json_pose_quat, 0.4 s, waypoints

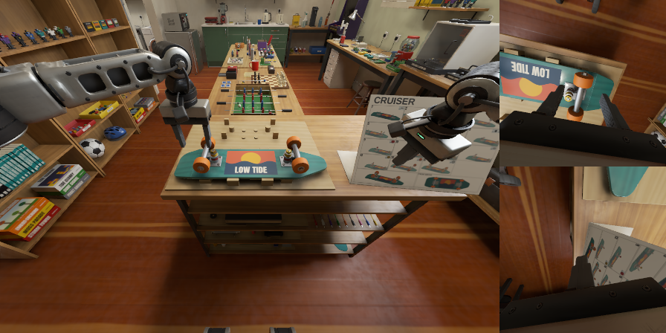R 444 -399 175, 23 -14 -96, 94 28 19, 0. L 518 158 179, 0 0 -100, 1 100 0, 66. Base. Head 0 45. Camera 121 0 476, 71 0 -71, 0 -100 0
{"right": {"position": [0.444, -0.399, 0.175], "rotation": [0.135, 0.602, 0.787, 0.015], "gripper": 0.000}, "left": {"position": [0.518, 0.158, 0.179], "rotation": [0.002, 0.006, 1.000, 0.001], "gripper": 0.066}, "base": [0.000, 0.000, 0.000], "head": [-0.002, 0.786]}

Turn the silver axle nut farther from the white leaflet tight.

{"right": {"position": [0.403, -0.513, 0.168], "rotation": [0.189, 0.813, 0.544, 0.084]}, "left": {"position": [0.517, 0.158, 0.179]}, "head": [-0.004, 0.784]}
